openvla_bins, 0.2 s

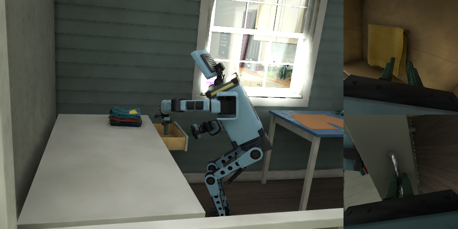R 103 169 2545, -93 35 -12, 30 90 33, 10. L -44 149 2541, 4 98 -19, -24 19 95, 30. Base. Camera 1514, 8 -96 -26

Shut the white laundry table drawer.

128 128 128 128 128 128 1 129 113 125 145 128 134 69 128 128 128
